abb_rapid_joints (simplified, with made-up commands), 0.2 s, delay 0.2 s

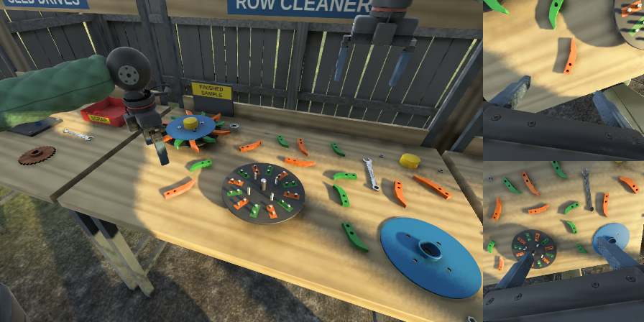R joints 114 35 -93 101 -69 97 -114, 735 -82 342, 0 0 -100, 0 -100 0, 110. L joints 78 81 -66 133 98 -99 17, 529 403 163, 0 -4 -100, -58 -81 3, 110. Torso joints 594. Base. Camera 143 30 514, 74 24 -63, 31 -95 0
T_ROB_R: MoveAbsJ [114.1,35.1,-92.9,100.6,-68.9,96.9,-113.7], v10, fine, tool0;
T_ROB_R: g_MoveTo 110.0;
T_ROB_L: MoveAbsJ [78.1,80.9,-66.0,132.7,98.0,-98.5,16.6], v10, fine, tool0;
T_ROB_L: g_MoveTo 110.0;
Set_torso [593.9];
Set_base [0.0,0.0,0.0];

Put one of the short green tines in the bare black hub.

T_ROB_R: MoveAbsJ [114.1,35.2,-93.0,100.7,-68.9,96.9,-113.7], v10, fine, tool0;
T_ROB_L: MoveAbsJ [83.9,79.8,-72.6,133.4,97.4,-98.0,14.7], v150, fine, tool0;
Set_torso [595.2];
